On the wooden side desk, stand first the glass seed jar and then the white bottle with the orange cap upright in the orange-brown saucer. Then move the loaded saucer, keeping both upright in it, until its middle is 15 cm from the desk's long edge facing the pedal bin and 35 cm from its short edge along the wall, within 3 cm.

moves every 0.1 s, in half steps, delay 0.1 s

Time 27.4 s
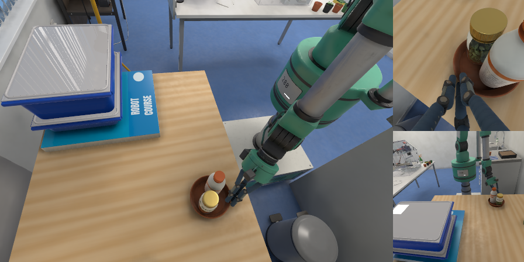C557 R543662281461579452408466519010e587479337

R519504434500488500500
R518504442500490500500
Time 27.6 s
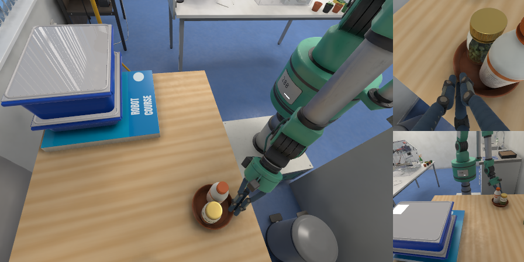C557 R545662274463579451407466515010e589479334

R514504453499492502500
R511504465501494503500
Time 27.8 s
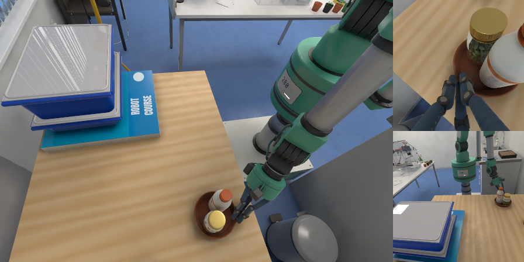C557 R547662268465579450407467513010e590480331

R505504480
R503504490
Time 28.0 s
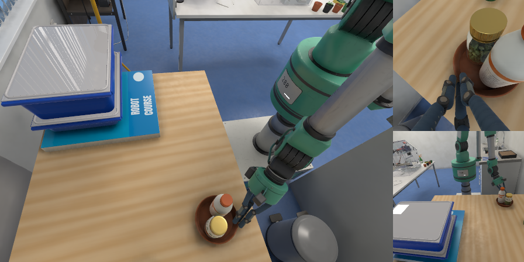C557 R548662266465579450407466512010e592480330

hold
hold
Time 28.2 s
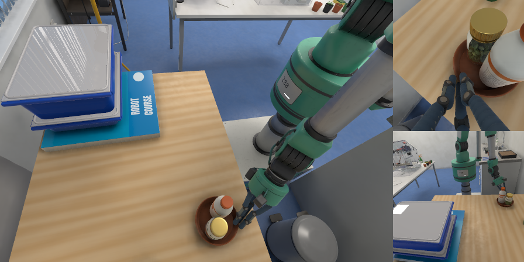C557 R548662265465579450407466512010e592480329

R500504496500496500514
hold
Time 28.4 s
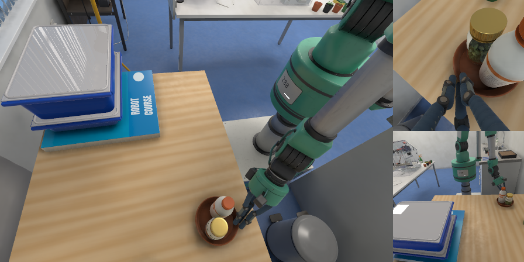C557 R548662265465579450407466512010e592480329

R499504497499498502500
hold
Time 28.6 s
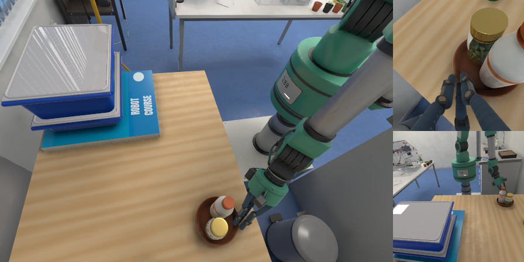C557 R548663265466579449407466511021e592480330

hold
hold
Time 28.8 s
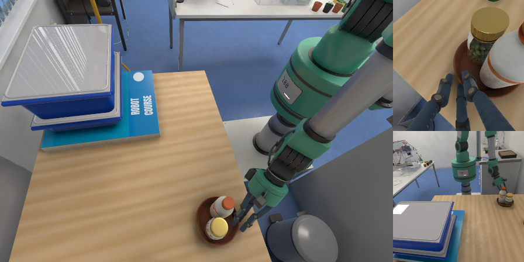C557 R548663265465579449407466511024e592481329

R504490504
R510474516
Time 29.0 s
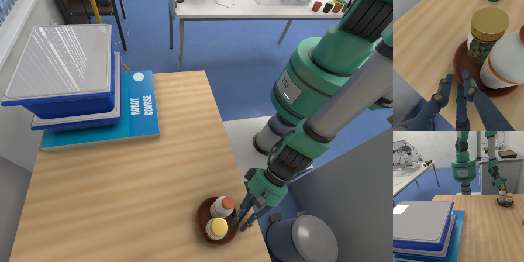C557 R548663265465579449407466511024e592481329

R520456528
R528440538
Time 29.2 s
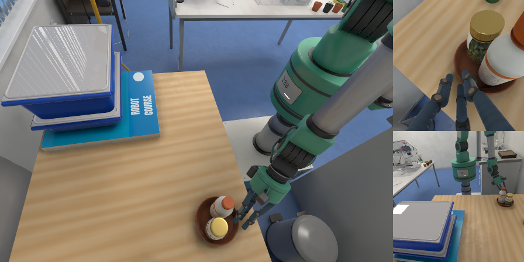C557 R549659267465579449407465511024e593479331

R540430546500498500500
R549426546501496498500
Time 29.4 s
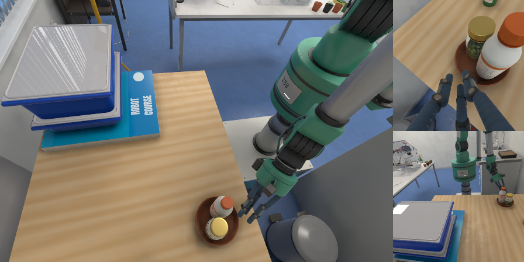C557 R553653272465579449407465511024e596473335

R556428545500496500540
R557428546497496501540
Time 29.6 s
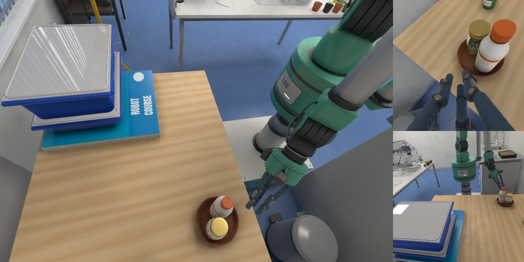C557 R558645277466579448407466509024e600465341

R554430544495496502540
R549434540494496504540
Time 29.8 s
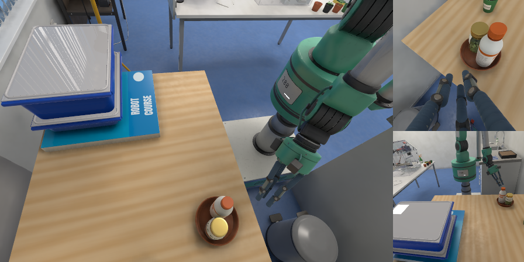C557 R564637282466578447407465508032e606458348

R542446532494496504540
R531460524495496502524
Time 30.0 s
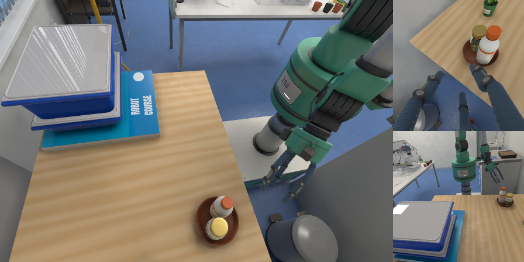C557 R569631286465576445407464508070e611453354

R516478512497498501500
R506490505
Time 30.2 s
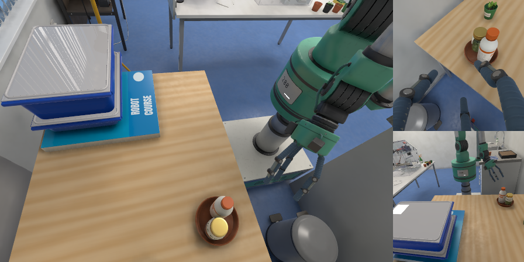C557 R572627288466574443407463508090e615449359

R502498501
hold
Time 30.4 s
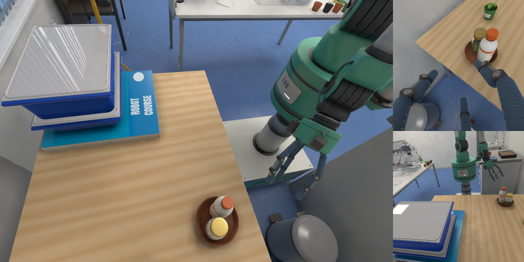C557 R573626288465574443407463508090e616448360

hold
hold
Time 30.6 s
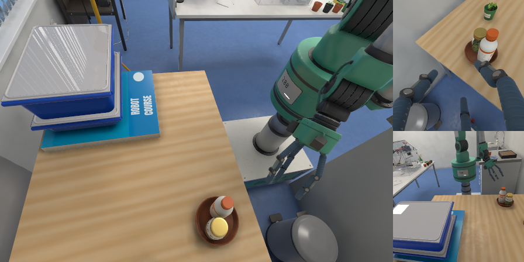C557 R572626288466574443407463508090e616448360

hold
hold
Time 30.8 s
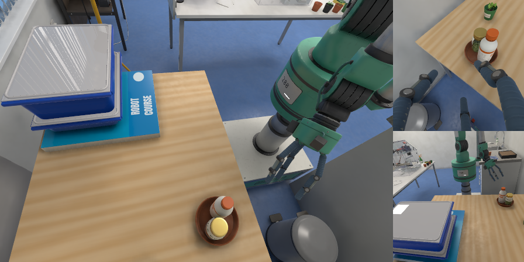C557 R572626288466574443407463508090e616448360

hold
hold
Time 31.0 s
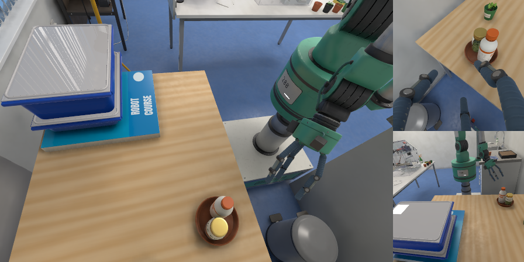C557 R572626288466574443407463508090e616448360

hold
hold
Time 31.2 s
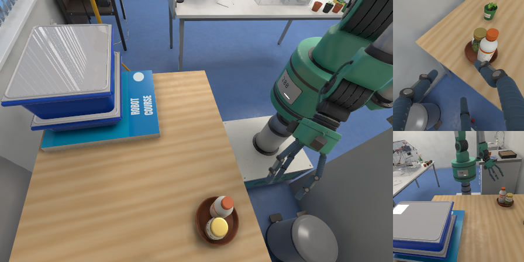C557 R572626288466574443407463508090e616448360

done
